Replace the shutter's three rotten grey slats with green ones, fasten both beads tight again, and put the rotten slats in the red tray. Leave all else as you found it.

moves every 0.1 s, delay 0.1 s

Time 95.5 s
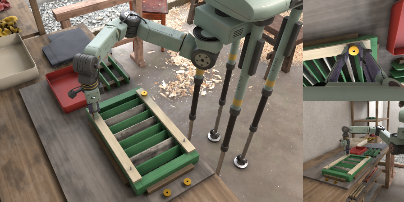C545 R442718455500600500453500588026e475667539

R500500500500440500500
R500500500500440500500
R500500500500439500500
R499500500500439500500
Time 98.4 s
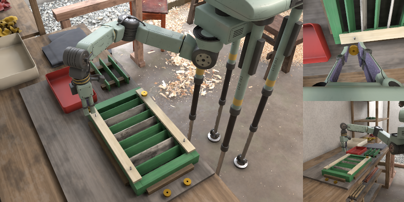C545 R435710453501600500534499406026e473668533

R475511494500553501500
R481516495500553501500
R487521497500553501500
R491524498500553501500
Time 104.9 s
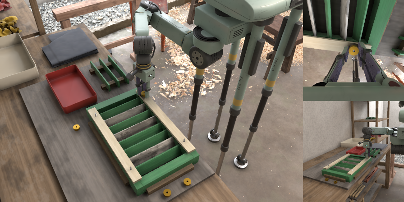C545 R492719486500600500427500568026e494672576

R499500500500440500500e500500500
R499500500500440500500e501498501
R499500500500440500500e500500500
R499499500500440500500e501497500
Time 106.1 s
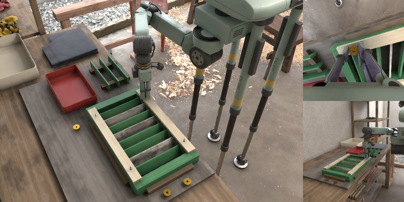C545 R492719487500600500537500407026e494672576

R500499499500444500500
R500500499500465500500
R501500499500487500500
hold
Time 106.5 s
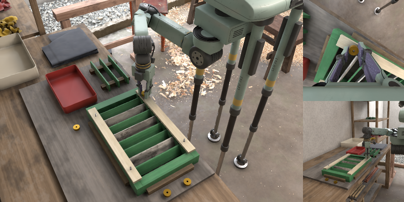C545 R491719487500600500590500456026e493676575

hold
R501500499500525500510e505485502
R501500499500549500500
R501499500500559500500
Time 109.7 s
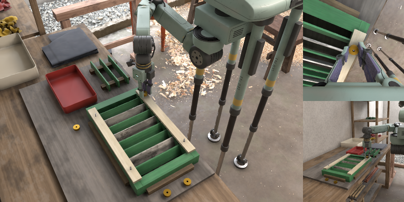C545 R492719486500600500551500586026e498662576

R500500500500440500500
R500500500500440500500e495512498
R499500500500440500500e498504498
R499500500500440500500e500500500
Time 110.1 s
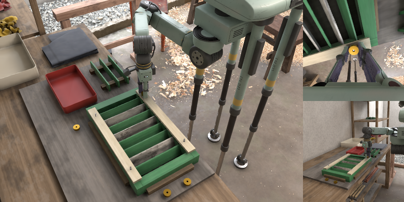C545 R492719486500600500464500593026e494672576

R499500500500439500500e501497500
R499500500500439500500e500500500
R499500500500439500500e501498501
R499500499500439500500e499501500
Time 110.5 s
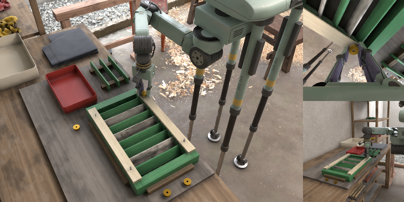C545 R492719487500600500405500531026e494672576

R499500499499438500500e501499500
R499500499499439500500e500502499
R500500499500439500500e500499500
R500500499500440500500e500498499
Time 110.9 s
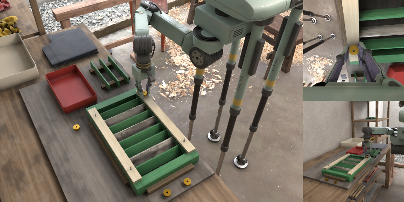C545 R492719487500600500417500444026e494672576

R500500499500440500500e500499500
R500500499500439499500e501496500
R500500499500440499500e499501500
R501500499500439500500e499500499
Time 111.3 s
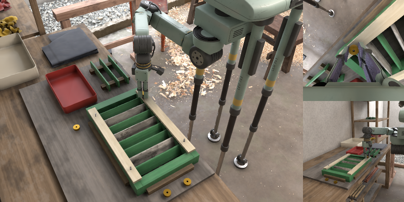C545 R491719487500600500491500400026e494672576

R501500499500439500500e498503499
R501500499500438500500e501497501
R501500500500443500500
R501500500500464500500e498506499
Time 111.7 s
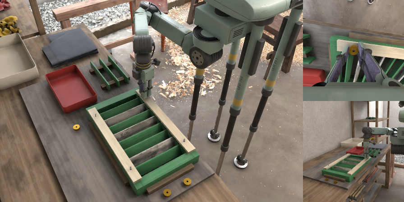C545 R491719487500600500573500431026e494672576

R501500500500486500500
hold
hold
R501500500500525500510
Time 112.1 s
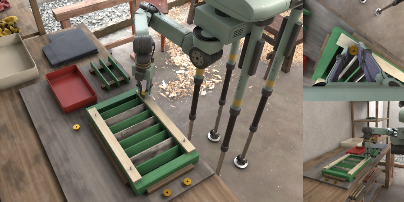C545 R491719486500600500591500458026e494674576

R501500500500549500500
R501500500500560499500e512470503
R500500500500559500500
R499499500500560500500
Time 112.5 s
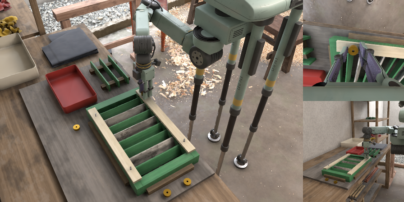C545 R492719486500600500553500415036e497666576

R500500500500560500500e508482499
R500500500500560500500e506489500
R500500500499560500500e502499500
R500499500499560500500e503497501
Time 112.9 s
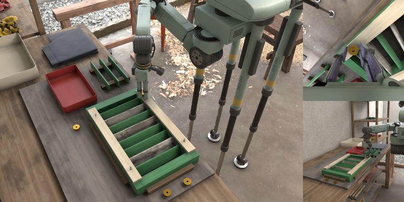C545 R492719486500600500479500402036e500657576

R500500500500559500500e501498500
R500500500500559500500e498504500
R500500500500559500500e500500500
R500500500500560500500e500499500
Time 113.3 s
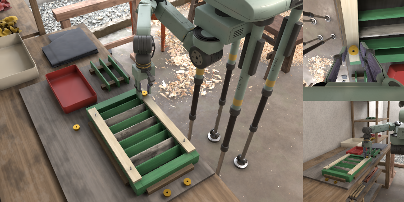C545 R492719486500600500406500465036e501657576

R500500500500560500500e498503500
R500500500500561500500e500499500
R500500500500560500500e500500500
R501500500500559500500e499503500
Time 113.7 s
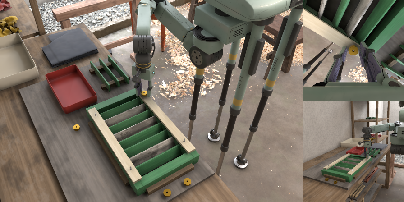C545 R492719486500600500409500541036e501657576

R500500500500560500500e500500500
R500500500500560500500e500500500
R500500500500561500500e500500500
R500500500500560500500e500501500
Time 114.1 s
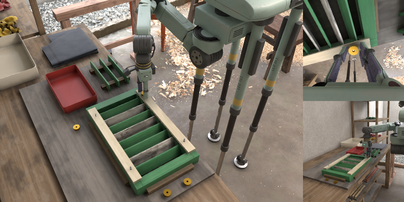C545 R492719486500600500484500599036e501657576

R500500500500560500500e499502500
R500500500500560500500e502496500
R500500500500556500465
R500500500500539500500
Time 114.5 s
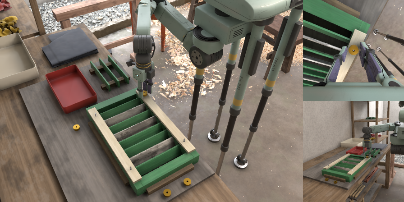C545 R492719486500600500567500574036e501657576

hold
R500500500500483500500e494513501
R500500500500455500500
R500500500500442500500
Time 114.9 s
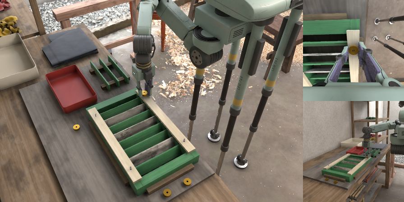C545 R492719486500600500582500557026e502654576

R500500500500440500500
R500500500500439500500
R500500500500439500500e486532497
R500500500500440500500e493517499
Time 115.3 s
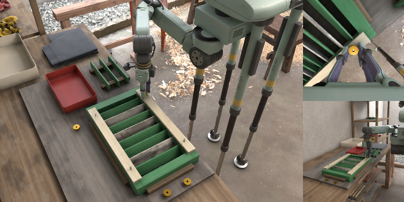C545 R492719487500600500509500600026e496667576

R500500500500438500500e496509497
R500500500500439500500e501498500
R500500499500440500500e499501500
R500500499500440500500e500499501
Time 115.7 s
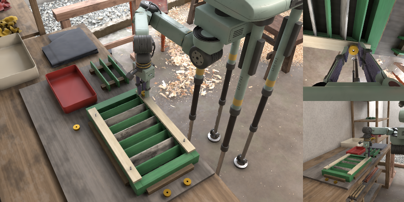C545 R492719487500600500427500568026e494672576

R500500499500439500500e499501499
R500500499500439500500e500499500
R500500499500439500500e500498499
R500500499500440500500e499501499
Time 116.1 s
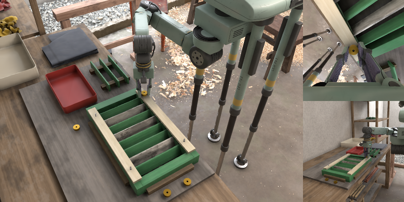C545 R492719487500600500401500486026e494672576

R500500499500439500500e501498502
R500500499500440500500e499502500
R500500499500440500500e500499500
R500500500500439500500e499503499
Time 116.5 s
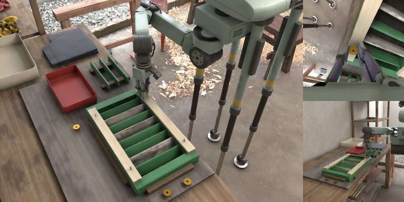C545 R492719487500600500440500420026e494672576

R500500500500440500500e501498500
R500500500500439500500e501498500
R500500500500440500500e500500500
R500500500500440500500
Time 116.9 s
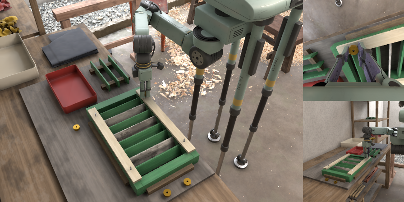C545 R492718487500600500537500407026e494672576

R500500500500443500500
R500500500500465500500
hold
R500500500500498500500
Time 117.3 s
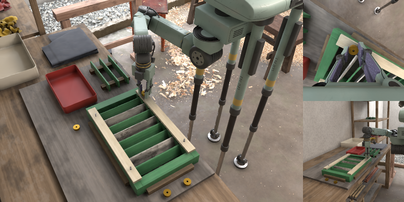C545 R492718486500600500590500456026e492679575

hold
hold
R500500500500525500510e505486503
R500500500500550500500
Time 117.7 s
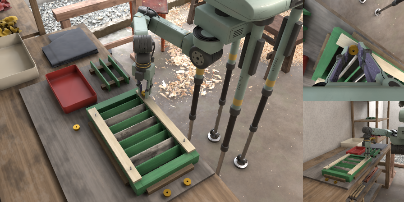C545 R492718486500600500591500458026e492679574

R500500500500559500500
R500500500500559500500e512470503
R500500500500560500500
R500500500500559500500
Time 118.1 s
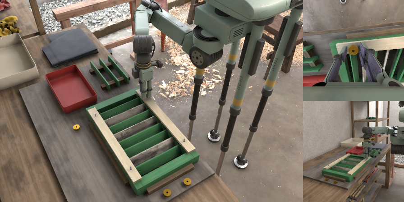C545 R492719486500600500543500410036e496667576

R500500500500560500500
R500500500499559500500e508487502
R500499500499560500500e503497502
R500500500499561500500e502499501
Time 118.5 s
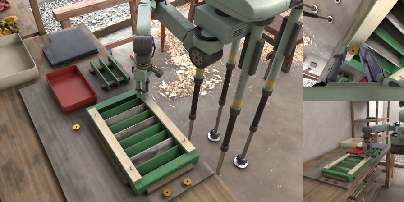C545 R492719486500600501458500409036e500657576

R500500500500560500500e499503500
R500500500500560500500e500500500
R500500500500559500500e500498500
R500500500500559500500e498503500
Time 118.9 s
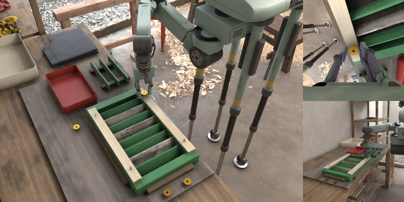C545 R492719486500600500403500476036e501657576

R500500500500560500500e500500500
R500500500500559500500e501498500
R500500500500560500500e498504501
R500500500500560500500e500500500
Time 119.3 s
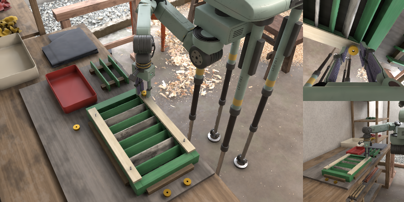C545 R492718486500600500427500569036e501657576

R500500500500559500500e500500500
R500500500500561500500e502496500
R500500500500559500500e501498500
R500500500500560500500e499502500
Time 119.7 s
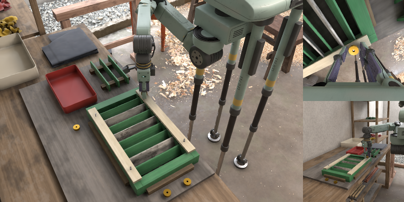C545 R492719486500600500507500600036e501657576

R500500500500560500500e502496500
R500500500500557500465
R500500500500538500500e506488499
Re498503500
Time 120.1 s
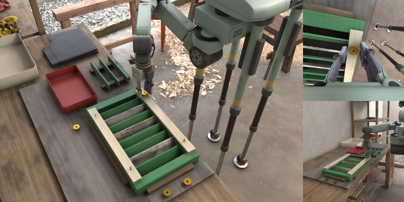C545 R492719486500600500581500558034e502653576

R500500500500483500500
R501500500500455500500e487527502
R501500500500441500500
R500500500500438500500
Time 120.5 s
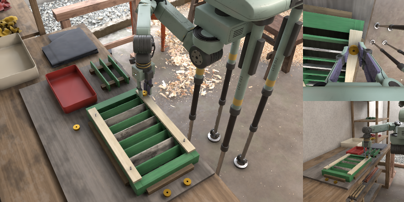C545 R492718486500600500577500564026e500659576

R500500500500438500500
R500500500500439500500
R500500500500440500500e496511499
R500500500500439500500e499503499
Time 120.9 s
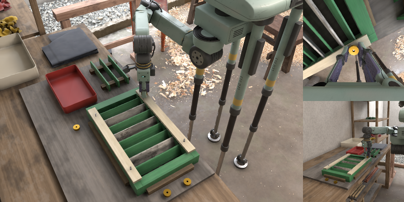C545 R492718486500600500498500600026e494671576

R500500500500439500500e500501501
R500500500500439500500e499503500
R499500500500438500500e501498500
R499500500500439500500e500501500
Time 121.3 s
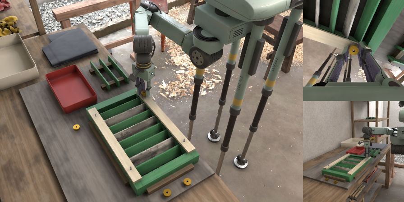C545 R492718486500600500421500561026e494672576

R499500500500439500500e501497500
R499500500500438500500e500500500
R499500499500439500500e499500499
R499500499500440500500e500498500
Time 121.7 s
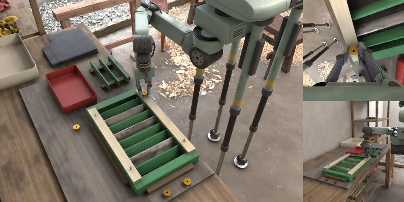C545 R492718487500600500403500475026e494672576

R499500499500440500500e499501500
R500500499500440500500e501497501
R500500499500439500500e498503498
R500500499500439500500e500499500
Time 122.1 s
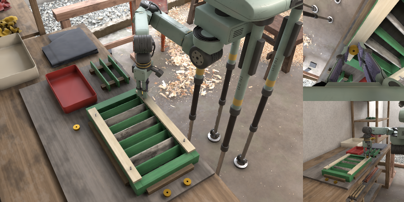C545 R492718487500600500469500405026e494671576

R500500499500440500500e499502500
R500500499500439500500e500499500
R500500499500438499500e496508498
R501500499500445500500
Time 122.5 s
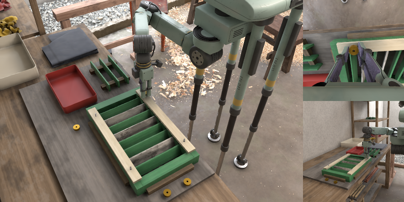C545 R492718487500600500557500418026e494672576

R501500499500464500500
R501500499500486500500
hold
hold
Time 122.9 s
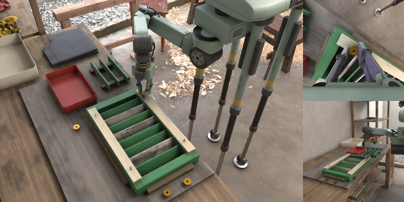C545 R491718487500600500591500458026e492677575

R501500499500525500510
R501500499500550500500e508477504
R501500499500561500500
R500500501500560500500e513470504
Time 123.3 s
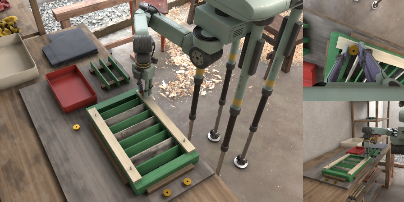C545 R492718486500600500578500438028e494673575

R500500501499559500500
R500500500499560500500
R500500500500559500500e511476500
R499500500500560500500e507485500
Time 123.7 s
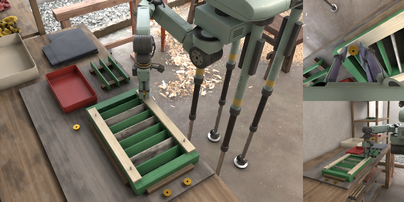C545 R492718486500600500490500400036e499661577

R500499500499559500500e502499501
R500500500499561500500e500502500
R500500500500559500500e500500500
R500500500500559500500e500500500
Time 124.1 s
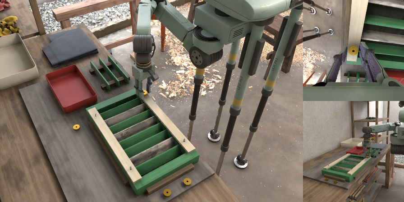C545 R492718486500600500422500437036e501657577

R500500500500560500500e500499500
R500500500500560500500e499501500
R500500500500559500500e500500501
R500500500500559500500e501498500
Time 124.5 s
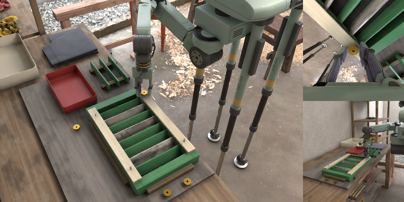C545 R492718486500600500405500531036e501657576

R500500500500559500500e498503499
R500500500500560500500e500500500
R500500500500559500500e501498500
R500500500500561500500e499503501
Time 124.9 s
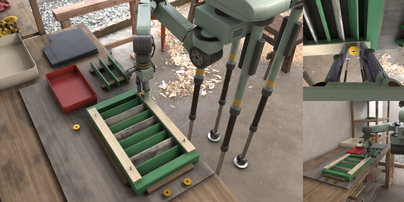C545 R492718486500600500463500593036e501657576

R500500500500560500500e500500500
R500500500500559500500e501498500
R500500500500559500500e501498500
R500500500500556500465e501499500
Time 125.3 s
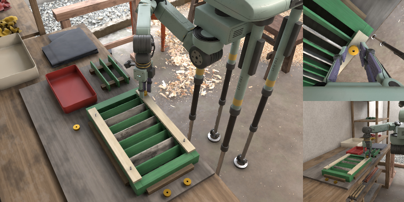C545 R492718487500600500550500587036e501657576

R500500500500540500500
hold
R500500500500482500500
R500500500500454500500e487526501
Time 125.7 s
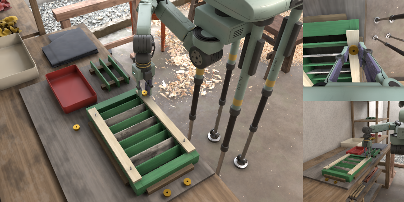C545 R492718486500600500588500547027e502655576

R500500500500441500500
R500500500500439500500
R500500500500441500500
R500500500500440500500e493518498
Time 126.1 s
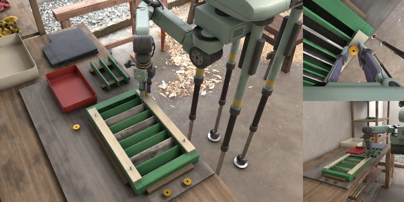C545 R492718486500600500541500591026e496666576

R500500500500439500500e496510498
R500500500500440500500e500501500
R500500500500440500500e500500500
R500500500500439500500e500499500
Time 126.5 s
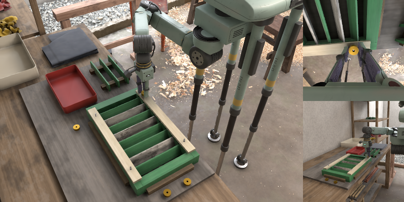C545 R492718487500600500446500584026e494672576

R500500500500439500500e500499499
R500500500500440500500e500500500
R500500500500439500500e501498500
R500500499500440500500e499501500
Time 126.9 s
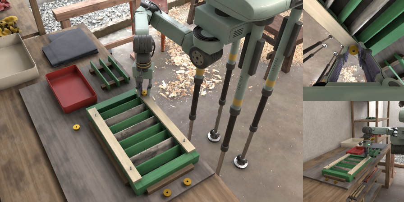C545 R492718487500600500400500508026e494672576

R500500499500440500500e500498499
R500500499500440500500e500499500
R500500499500440500500e500499500
R500500499500439500500e498504500
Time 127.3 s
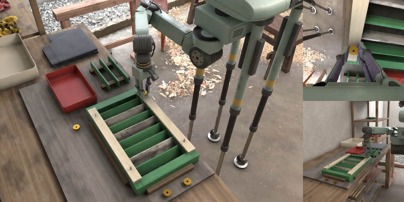C545 R492718487500600500431500428026e494671576

R500500499500438500500e499502501
R500500499500439500500e500499500
R500500499500439500500e499502500
R500500500500440500500e501498500
